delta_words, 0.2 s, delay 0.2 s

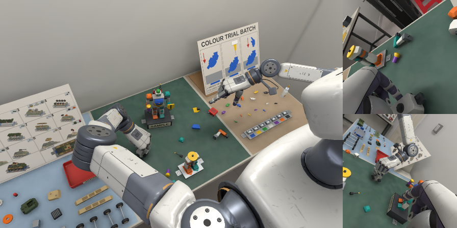R 255 728 637, -25 97 -5, -95 -26 -17, 71, tips 15 -12 123, 15 104 124, 6 43 74, -10 40 66, -22 39 60. L -84 919 510, 10 98 15, -82 0 57, 13, tips 15 -26 124, 15 -64 125, 6 -44 71, -10 -40 63, -21 -39 57. Base. Camera 960, 4 79 61, 100 -5 0

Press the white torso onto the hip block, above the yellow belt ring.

R right 0 open 1t500500500i500501500m500500500r500500500l500500500 L up 6 close 13t501484496i502514496m500500496r500500496l501499497 B500500500
